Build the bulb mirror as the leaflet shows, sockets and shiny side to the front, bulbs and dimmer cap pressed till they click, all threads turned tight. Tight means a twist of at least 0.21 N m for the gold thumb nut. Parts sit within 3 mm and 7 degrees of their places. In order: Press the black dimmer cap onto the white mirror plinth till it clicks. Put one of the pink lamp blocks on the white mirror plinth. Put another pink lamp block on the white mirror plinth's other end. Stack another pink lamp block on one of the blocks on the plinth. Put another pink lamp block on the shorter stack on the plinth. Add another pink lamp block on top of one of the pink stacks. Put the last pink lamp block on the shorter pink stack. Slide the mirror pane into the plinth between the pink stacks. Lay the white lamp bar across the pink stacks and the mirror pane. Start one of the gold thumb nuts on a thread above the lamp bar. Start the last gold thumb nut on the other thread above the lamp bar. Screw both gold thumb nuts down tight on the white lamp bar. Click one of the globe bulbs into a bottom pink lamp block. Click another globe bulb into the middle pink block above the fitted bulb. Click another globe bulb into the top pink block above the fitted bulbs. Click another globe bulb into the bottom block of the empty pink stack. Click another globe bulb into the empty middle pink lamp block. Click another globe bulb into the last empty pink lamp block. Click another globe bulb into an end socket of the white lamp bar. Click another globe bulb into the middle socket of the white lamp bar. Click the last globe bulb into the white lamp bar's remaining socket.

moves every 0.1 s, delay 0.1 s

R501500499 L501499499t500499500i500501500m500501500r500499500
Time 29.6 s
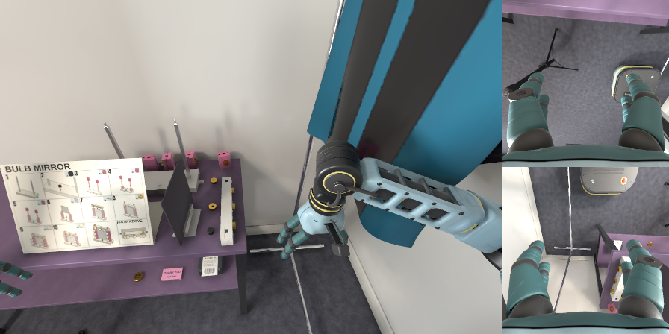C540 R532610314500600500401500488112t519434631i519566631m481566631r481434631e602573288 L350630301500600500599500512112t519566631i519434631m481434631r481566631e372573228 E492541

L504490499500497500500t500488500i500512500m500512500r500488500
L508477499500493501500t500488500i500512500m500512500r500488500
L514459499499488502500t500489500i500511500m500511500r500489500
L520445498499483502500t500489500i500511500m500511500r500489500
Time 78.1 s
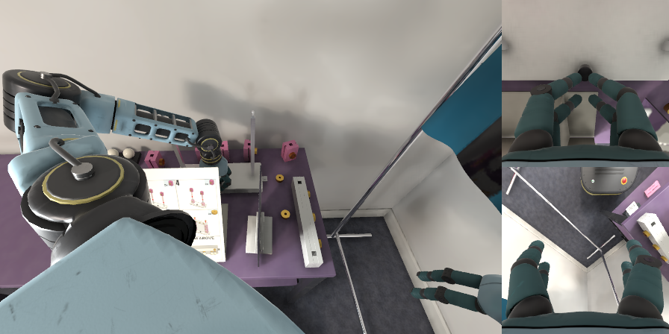C551 R585606256500600500429500570112t519434631i519566631m481566631r481434631e607569185 L470651353500600500600500501007t519511631i519488631m481488631r481512631e412554328 E544552

Lt500494500i500505500m500505500r500495500
L500502499i500505500m500505500r500495500
L500503499t500499499i500502499m500502499r500498499
L500504499t500489494i500517492m500515492r500484492
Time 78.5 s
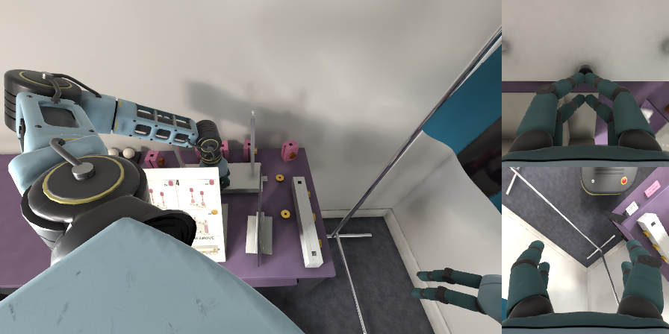C551 R585606256500600500429500570112t519434631i519566631m481566631r481434631e607569185 L470652353500600500600500501000t519506632i519492632m481493631r481507631e412554328 E544552

L500506499t500476485i500535475m500533476r500466476
L500506499t500467475i500545457m500544458r500456458
L499506499t500467473i500545454m500544455r500456455
Lt500468474i500545455
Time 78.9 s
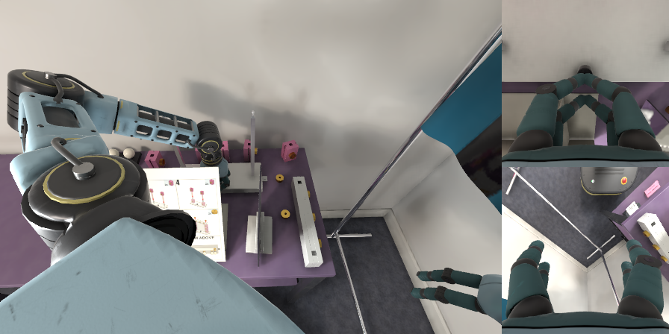C551 R585606256500600500429500570112t519434631i519566631m481566631r481434631e607569186 L470653354500600501600500501000t519503630i519494630m481495630r481504630e413554329 E544552

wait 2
L500508499
L500511499499500500500
L500513499
L500515499
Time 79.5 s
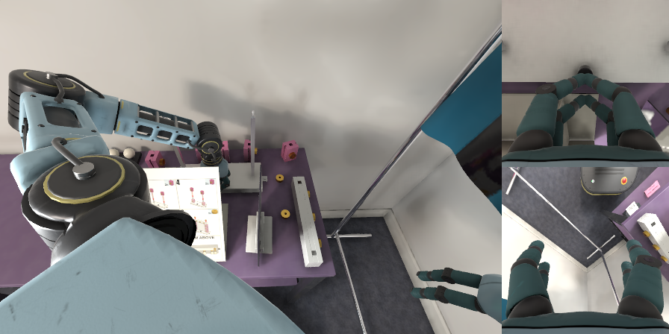C551 R585606257500600500429500570112t519434631i519566631m481566631r481434631e607569186 L471653354500600501600500501000t519503629i519495630m481495630r481504630e413554330 E544552

L499517500
L499518500
hold
hold
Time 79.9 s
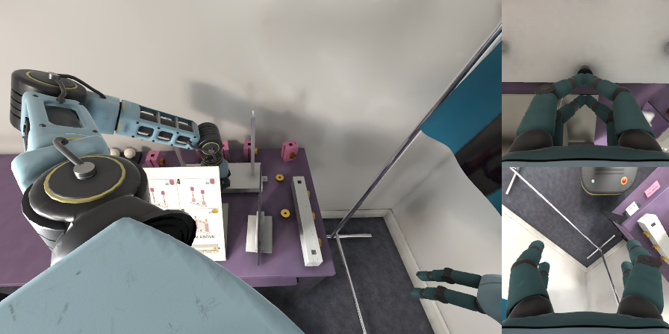C551 R585607257500600500429500570112t519434631i519566631m481566631r481434631e607569187 L471654355500600503600500501000t519503629i519494629m481495630r481504630e413555331 E544552

hold
L500503503499500500500
hold
L500503503
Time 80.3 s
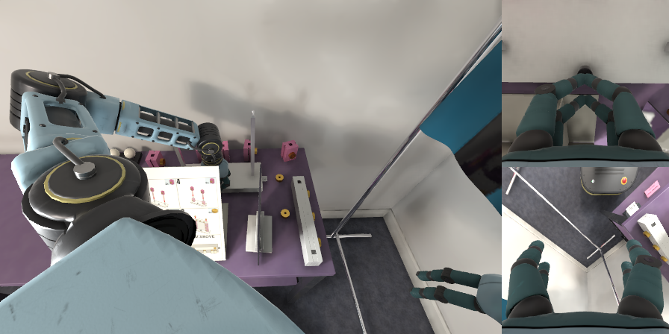C551 R585607257500600500429500571112t519434631i519566631m481566631r481434631e607569187 L470653355500600503600500501000t519503629i519494629m481495630r481504630e413555331 E544552

hold
L499503501
R499500500
hold
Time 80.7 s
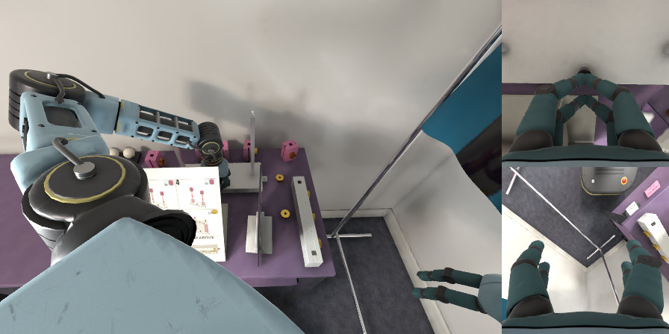C551 R585606257500600500429500570112t519434631i519566631m481566631r481434631e607569186 L471653354499600503600501501000t519503629i519494629m481495630r481504630e413554330 E544552

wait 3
L498502500499500499500t500471478i500542461m500541460r500459460
L498500499497501499500t500487490i500526482m500525481r500476481
L498498499t500510500i500497499m500496498r500505498
L498497498t500520502i500482502m500482501r500519501
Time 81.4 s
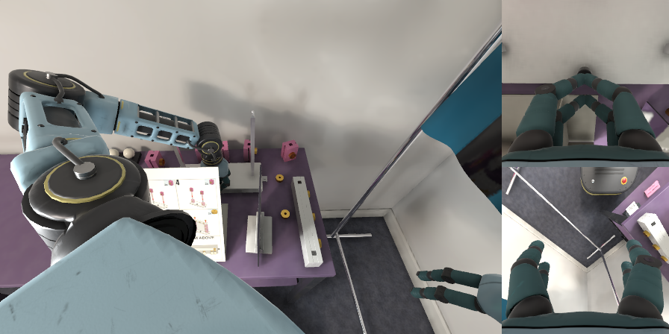C551 R585606257500600500429500570112t519434631i519566631m481566631r481434631e607569186 L470653354500600502600500501000t519504629i519494629m481495630r481504630e412554329 E544552

L499496498m500482502
hold
hold
hold
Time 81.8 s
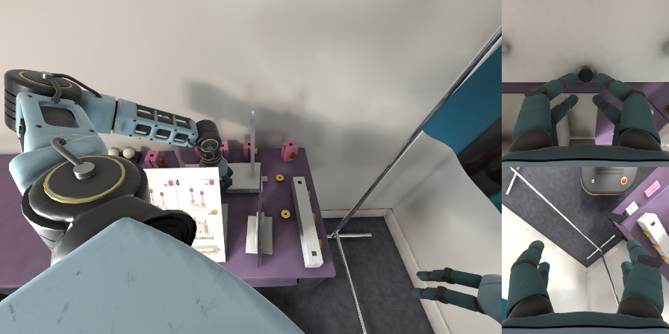C551 R585606256500600500429500570112t519434631i519566631m481566631r481434631e607569185 L470652353500600500600500500027t519522631i519479631m481479631r481521631e412554328 E544552

L500502500
L500504499
L499509499
L499513499
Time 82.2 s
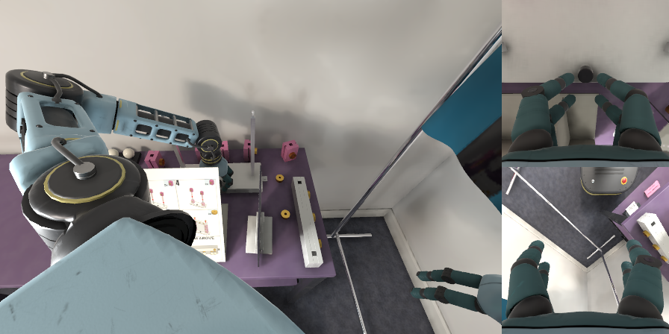C551 R585606256500600500429500570112t519434631i519566631m481566631r481434631e607569185 L470653353500600500600500500030t519523631i519477631m481477631r481523631e412554328 E544552

L500513499
L500510499
L500506499
hold
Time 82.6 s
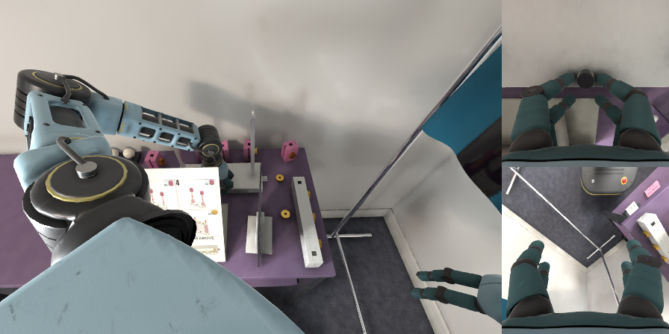C551 R585606256500600500429500570112t519434631i519566631m481566631r481434631e607569186 L470657354500600500600500500030t519523631i519477631m481477631r481523631e414555330 E544552

hold
hold
Lt500495500i500505500m500505500r500495500
Lt500491500i500510500r500491500
Lt500495500m500505500r500495500
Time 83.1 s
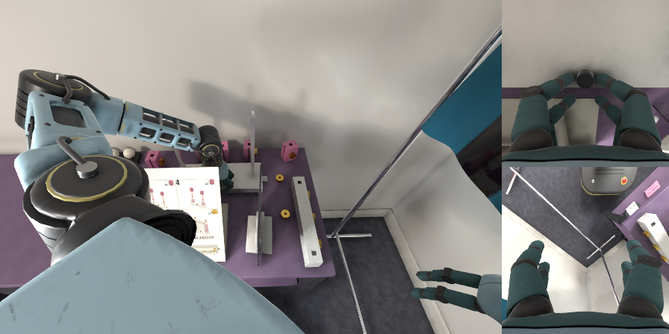C551 R585607257500600500429500570112t519434631i519566631m481566631r481434631e607569186 L470657354500600501600500500030t519523631i519476631m481478631r481522631e414555331 E544552

Lt500496500i500504500m500505500r500495500
Lt500501500i500499500m500505500r500497500
Lt500497499i500504499m500504499r500496499
Lt500492497i500514495m500511495r500489495
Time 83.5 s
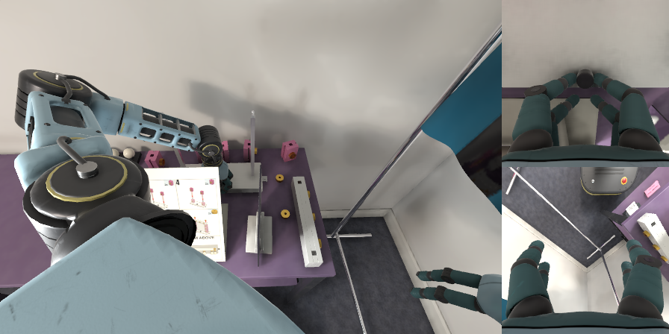C551 R585607257500600500429500570112t519434631i519566631m481566631r481434631e607569186 L470657354500600501600500500021t519518631i519481631m481484631r481515631e414555331 E544552

Lt500486495i500522492m500517491r500482491
L499503499t500486495i500522491m500517492r500483492
L499501499t500486495m500511495
L499500499
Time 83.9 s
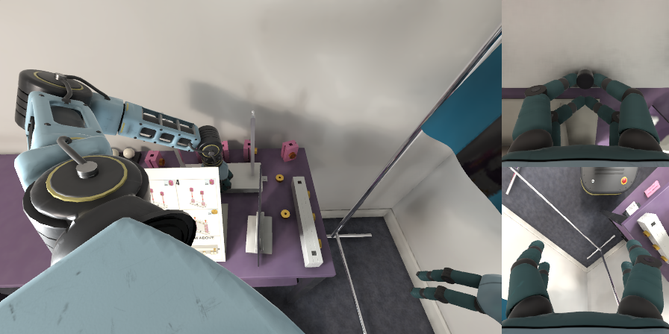C551 R585606256500600500429500570112t519434631i519566631m481566631r481434631e607569186 L470657354500600501600500500017t519517630i519483630m481494627r481505627e414555331 E544552

L499498499
hold
hold
hold
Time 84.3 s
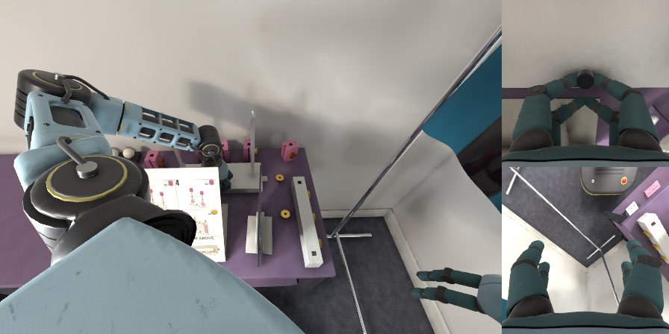C551 R585606256500600500429500570112t519434631i519566631m481566631r481434631e607569185 L470657353500600500600500500017t519517630i519483630m481494627r481505627e414555330 E544552

hold
Lt500493498i500511497m500505498r500495498
Lt500499500i500499500m500500499r500500499
Lt500502500i500498500m500498500r500502500
Lt500504500i500496500m500496500r500504500
Lt500508500i500492500m500488502r500513502
Lt500509500m500486503r500515503
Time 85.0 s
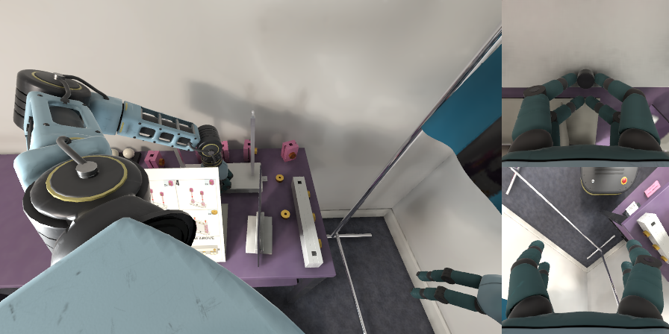C551 R585606256500600500429500570112t519434631i519566631m481566631r481434631e607569185 L470657354500600500600500500024t519520631i519480630m481490627r481509627e414555330 E544552

L500499499t500504500i500496500m500487503r500514503
Lm500491502r500509502
hold
Lr500503501
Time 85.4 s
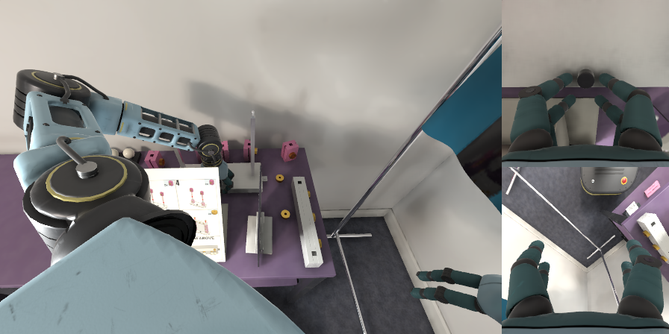C551 R585606256500600500429500570112t519434631i519566631m481566631r481434631e607569185 L470656354500600500600500500036t519526631i519475631m481476630r481523630e414555330 E544552

hold
Li500499500m500499500
Lr500501500
hold
Lt500489500i500511500m500511500r500488500
hold
Lt500490500i500511500m500510500r500493500
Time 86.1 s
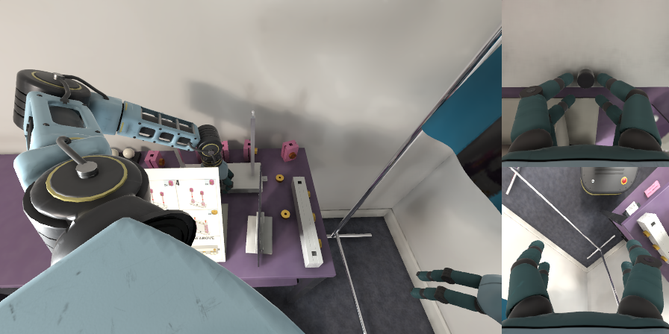C551 R585606256500600500429500570112t519434631i519566631m481566631r481434631e607569185 L470656354500600500600500500032t519524631i519476631m481476631r481524631e414555330 E544552

Lt500498499i500504499m500504499r500496498
Lt500493496i500511495m500510495r500489495
Lt500487494i500519491m500517492r500482491
Li500520491m500516492r500484492
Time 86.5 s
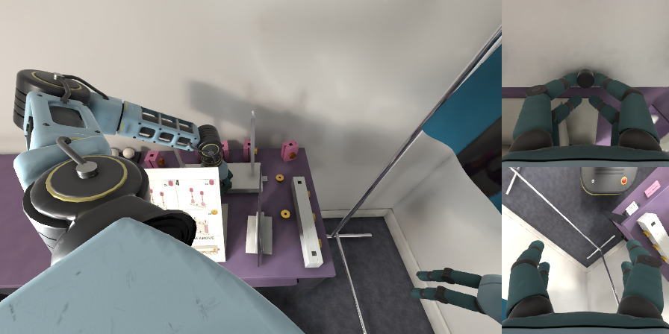C551 R585606256500600500429500570112t519434631i519566631m481566631r481434631e607569185 L470657353500600500600500500019t519518630i519483630m481489628r481510628e414555330 E544552

Lt500485495i500521491m500511495r500488495
L500497499
L500496499
L500495499
L499494499
R500500498 L499494499
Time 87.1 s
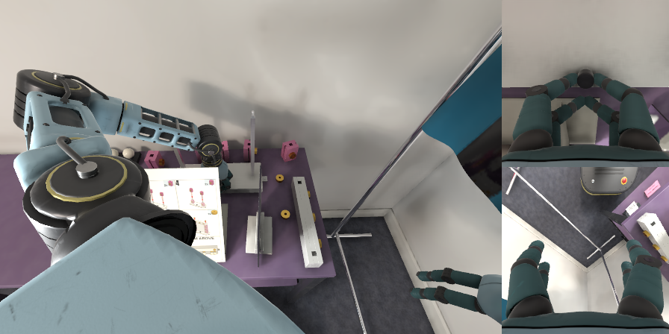C551 R584606256500600500429500570112t519434631i519566631m481566631r481434631e607569185 L470656353500600499600500500018t519517631i519483630m481494627r481505627e414555329 E544552

hold
hold
L500496499
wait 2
Lt500492497i500511496m500505498r500495498
Lt500501500i500501500m500501500r500500499
Lt500502500i500498500m500498500r500502500
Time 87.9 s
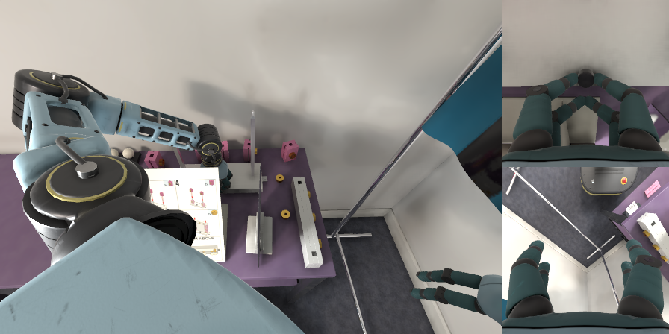C551 R585606256500600500429500570112t519434631i519566631m481566631r481434631e607569185 L470656353500600499600500500018t519518631i519483631m481493627r481505627e414555329 E544552

Lt500504500i500496500m500496500r500504500
Lt500507500i500492500m500489502r500512502
Lm500487503r500514503
Lt500503500i500496500m500488503r500513503
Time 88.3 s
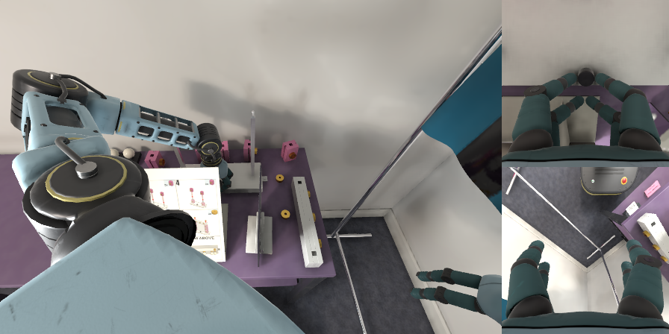C551 R585607256500600500429500570112t519434631i519566631m481566631r481434631e607569185 L470655354500600500600500500028t519523631i519479631m481489628r481510628e413555329 E544552

Lm500492502r500509502
Lt500499500m500495501
hold
Lm500498500r500502500
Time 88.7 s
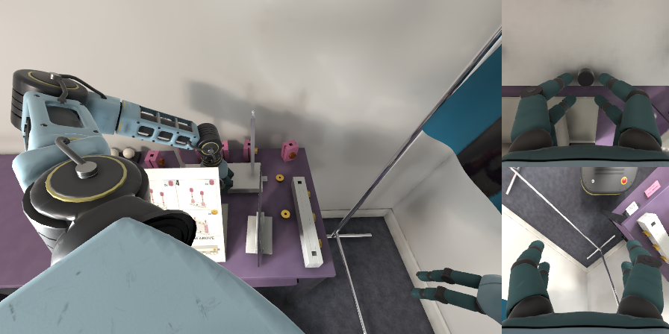C551 R585607256500600500429500570112t519434631i519566631m481566631r481434631e607569185 L470655354500600500600500500034t519525631i519475631m481477631r481523631e413555329 E544552

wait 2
L500486499
L500471499
L500457498
L501451498
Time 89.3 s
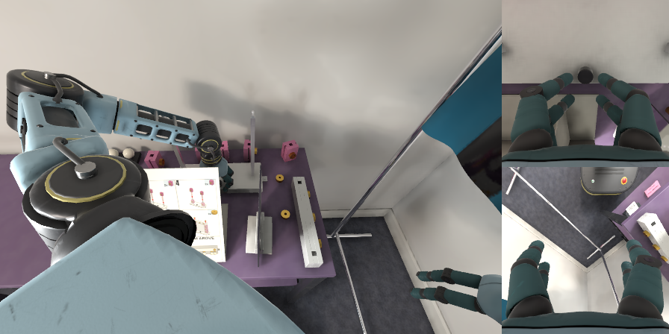C551 R585607256500600500429500570112t519434631i519566631m481566631r481434631e607569185 L470651353500600500600500500034t519525631i519475631m481475631r481525631e412554328 E544552

L503448498500499500500
L505446498499499499500
L505445497499499499500
L505444497499499499500
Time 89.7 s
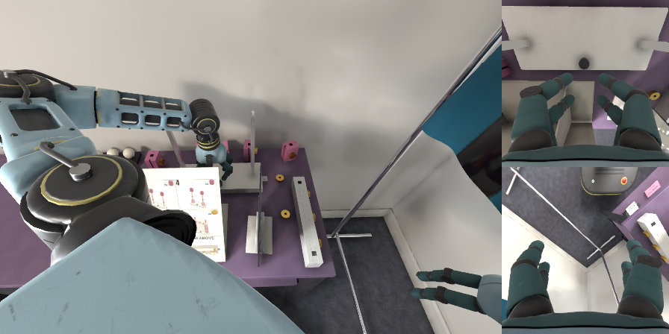C551 R585607256500600500429500570112t519434631i519566631m481566631r481434631e607569185 L471634353501600500600499501034t519525631i519475631m481475631r481525631e406551323 E544552

L505444497499499499500e494499494
L506446497499499499500e497501497
L505453497e499502499
L504463498e501502501
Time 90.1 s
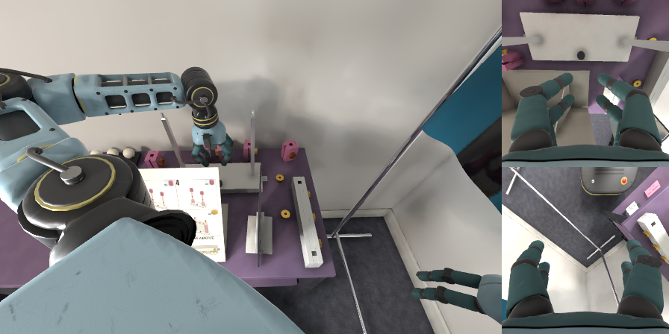C551 R585607256500600500429500570112t519434631i519566631m481566631r481434631e607569185 L473615353503600500600497503034t519525631i519475631m481475631r481525631e404550319 E544552

L502477498
L501488499499500500500
hold
L500499499
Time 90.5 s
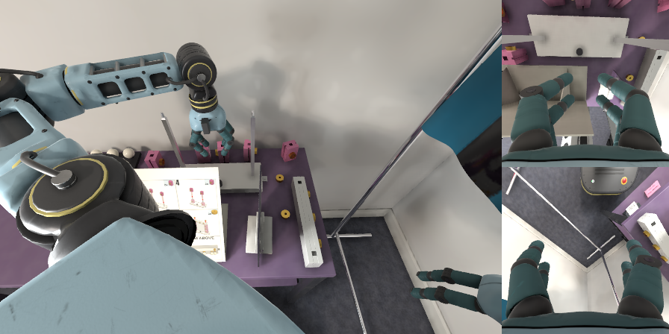C551 R585606256500600500429500570112t519434631i519566631m481566631r481434631e607569185 L474605352503600499600497503034t519525631i519475631m481475631r481525631e404550319 E544552

hold
hold
R500496499e500496500 L500496499e500496500
R500489499e500489500 L500489499e500489500
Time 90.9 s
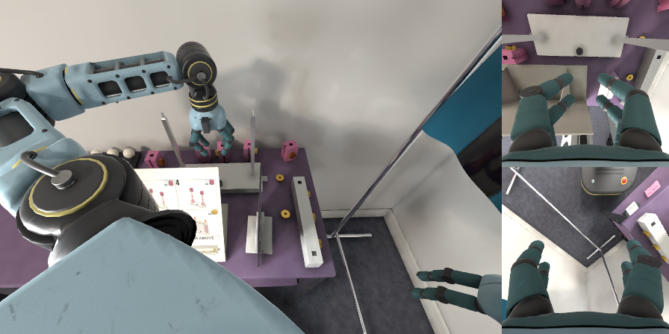C551 R585606256500600500429500570112t519434631i519566631m481566631r481434631e607569185 L474605352503600498600497503034t519525631i519475631m481475631r481525631e404550319 E544552

R500481499e500481500 L500480499e500481500
R500474498e500475501 L500473498e500476500
R499469498e501473501 L500469498e500474500
R499470499e501474502 L500470499e500475501
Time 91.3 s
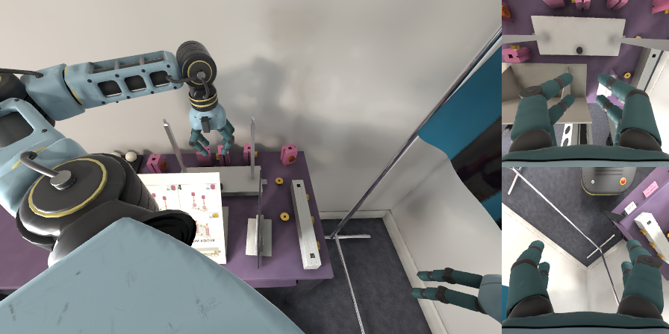C551 R585606256500600500429500570112t519434631i519566631m481566631r481434631e607570185 L474605352503600499600497503034t519525631i519475631m481475631r481525631e404551319 E544552

R500474499e500476501 L500474499e500477501
R500474499e500476501 L500474499e500476500
R500476499e500476500 L500475499e500476500
R500475499e500476500 L499475498e500476500
